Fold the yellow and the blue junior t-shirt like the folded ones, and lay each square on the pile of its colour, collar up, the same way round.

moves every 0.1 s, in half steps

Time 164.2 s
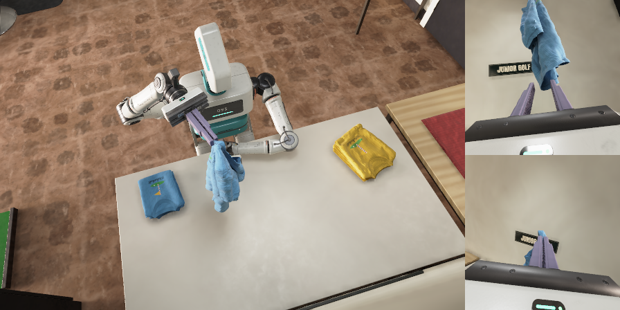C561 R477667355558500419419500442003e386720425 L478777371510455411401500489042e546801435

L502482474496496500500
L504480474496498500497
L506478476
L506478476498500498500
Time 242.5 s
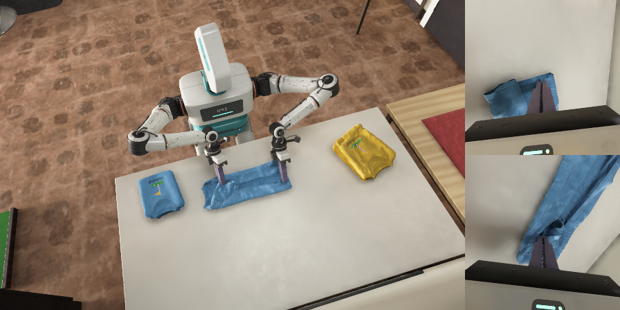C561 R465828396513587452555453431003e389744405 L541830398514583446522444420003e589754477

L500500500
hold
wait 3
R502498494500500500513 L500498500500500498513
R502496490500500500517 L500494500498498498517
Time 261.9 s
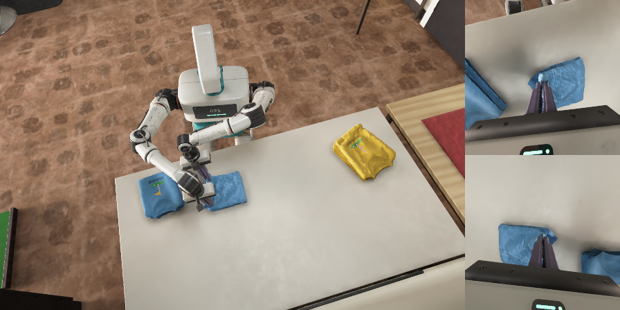C561 R454818366518598506403519482004e386755413 L448818397522597486596481518005e505736427

R498528492502490496500 L486528492502490496500
R498526494500490496500 L488526492500492496500
R498522496500492496500 L490522494500492498500
R498516496500494498500 L494514496500494498500
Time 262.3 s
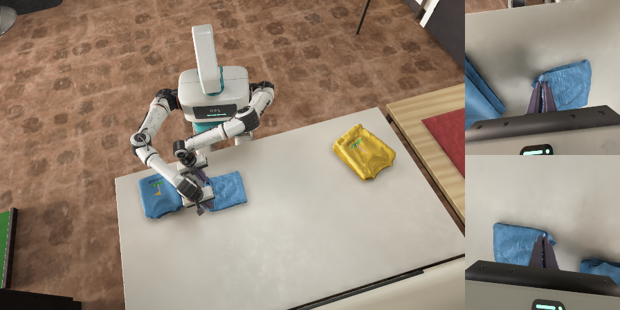C561 R453823365521597508405522476004e386759412 L445823396525596488595478524004e499741426

R500510496 L496508498
L498504500
hold
L500500500502498500500
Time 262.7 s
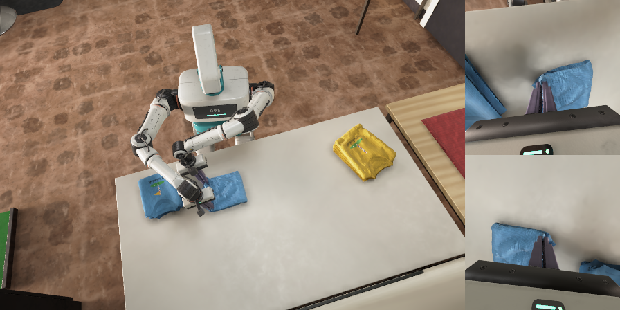C561 R453824365520598508406522475004e386760412 L445824396526596488594478524004e498742426

hold
L500500500
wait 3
L502502500
hold
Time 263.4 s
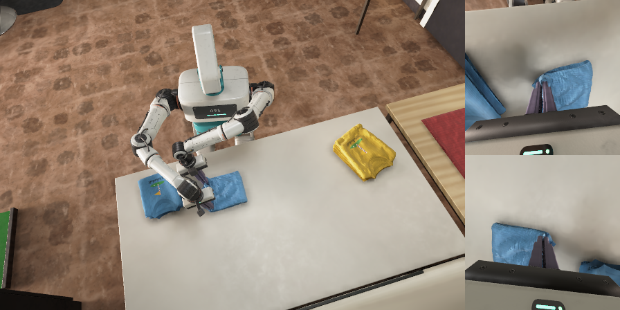C561 R453824365520598508406522475004e386760412 L445824396526596489594478525004e498743425

hold
hold
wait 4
R498500500502500500510 L498500500500500500510e500508496
L496500500e500512494
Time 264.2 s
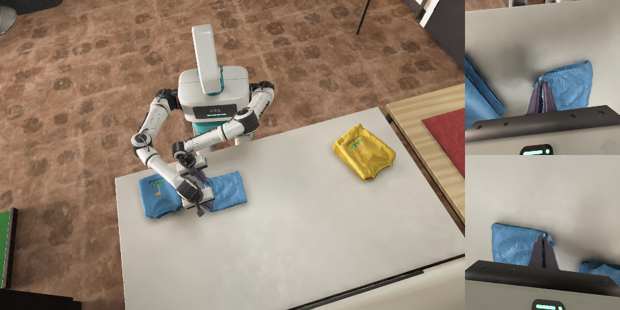C561 R453824365520597509406522476005e386760412 L445824396526596489594478525004e498743425

R498500500 L498500498e500508496
R498500500500500500505 L500498500500500500514
R496500498 L496500500
R492500496498500504500 L492500498498500504500
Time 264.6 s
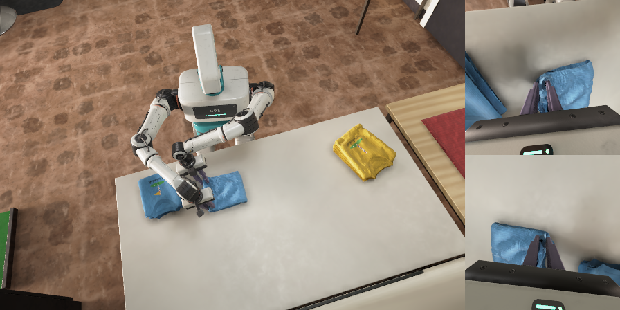C561 R452824364520598509405522476018e386760412 L444824396525596489594478525019e498744425

R488500496498500506500 L488500496498500506500
R486500496498498508500 L486498494498500508500
R482498494496500510500 L480498494496500510500
R478496494496500512503 L478496494496500512500
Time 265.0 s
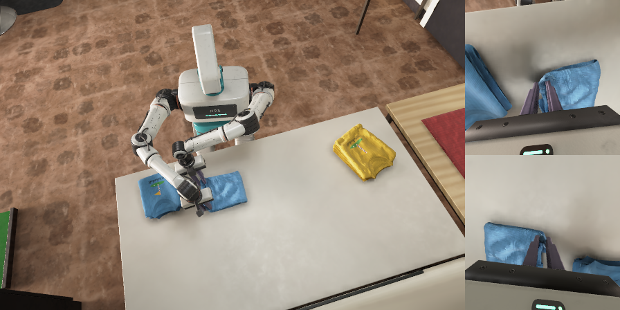C561 R449824363513599507404515475018e387759412 L441824394519597487596485525019e499744424

R474492494496500514500 L476492494496500514500
R474488492496500514500 L476490492496500514500
R478484494498500512500 L478484492496500512500
R484478496498500510506 L482476494498500510506
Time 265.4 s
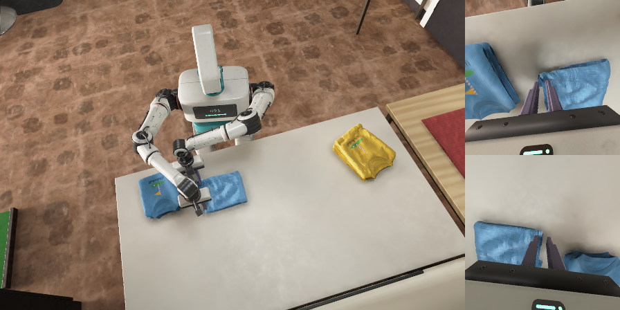C561 R443821362504600505403505475024e388756413 L436821393509598484597495526018e501744424

R490470498498500506500 L490470498498500506500
R498464500498500504506 L498464500498500504511
R512460504498498504500 L508460504498498504500
R522460506496496504500 L518462506496496504500e528470510
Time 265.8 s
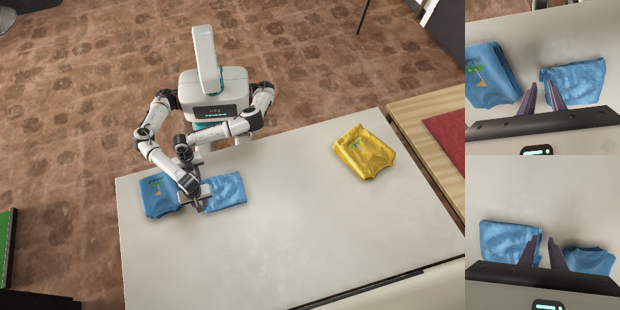C561 R444813362500600503404501474030e391752414 L436813393506598483596499527029e503740425

R518476504 L516476504
hold
R500502500500500500500
hold
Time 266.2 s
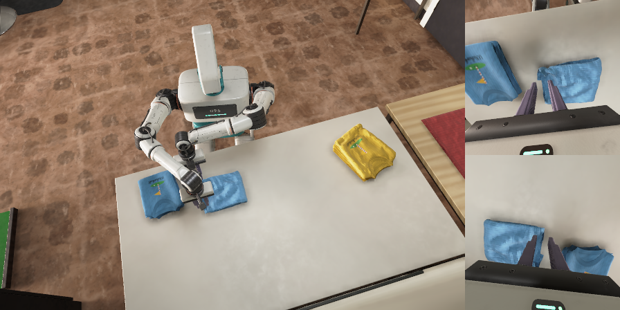C561 R446811363499600502404500473030e393750414 L437811394505598482596500527029e506737426

hold
hold
hold
Re498512496
Re496526492
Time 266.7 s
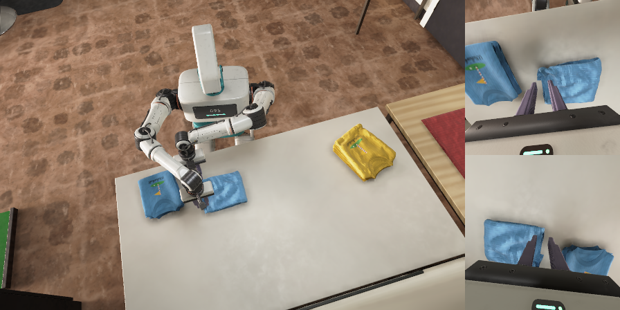C561 R446811363499600502404500473030e393751414 L437811394505598482596500527029e506738426

Re496530490
R500500500500500500516e498530490 L500498500500500500516
R504500502e502522494 L506500502
R510502504 L514502502
